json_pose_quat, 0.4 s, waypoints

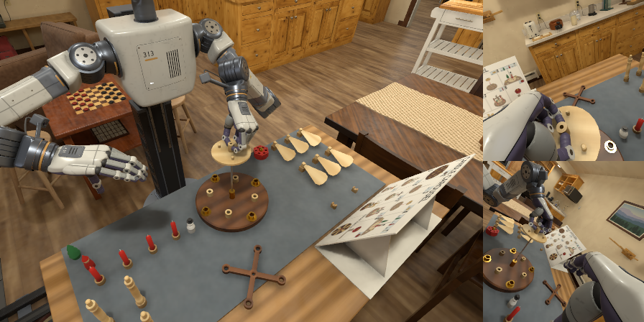R 516 -306 291, 19 36 -91, 43 80 41, 96, tips 15 -12 123, 21 106 124, 4 106 125, -13 107 122, -28 104 102. L 538 -9 246, 2 -37 -93, -100 5 -5, 5, tips 18 -32 106, 18 -60 108, 7 -45 64, -10 -42 57, -22 -41 52. Base. Camera 1019 -356 746, -57 46 -68, 61 79 2
{"right": {"position": [0.516, -0.306, 0.291], "rotation": [0.049, 0.237, 0.949, 0.203], "gripper": 0.096, "thumb": [0.015, -0.012, 0.123], "index": [0.021, 0.106, 0.124], "middle": [0.004, 0.106, 0.125], "ring": [-0.013, 0.107, 0.122], "little": [-0.028, 0.104, 0.102]}, "left": {"position": [0.538, -0.009, 0.246], "rotation": [0.121, 0.674, -0.713, 0.147], "gripper": 0.005, "thumb": [0.018, -0.032, 0.106], "index": [0.018, -0.060, 0.108], "middle": [0.007, -0.045, 0.064], "ring": [-0.010, -0.042, 0.057], "little": [-0.022, -0.041, 0.052]}, "base": [0.000, 0.000, 0.000]}

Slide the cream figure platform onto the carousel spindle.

{"left": {"position": [0.538, -0.008, 0.136], "gripper": 0.000, "thumb": [0.018, -0.034, 0.105], "index": [0.019, -0.054, 0.104], "ring": [-0.010, -0.042, 0.058], "little": [-0.021, -0.041, 0.052]}}
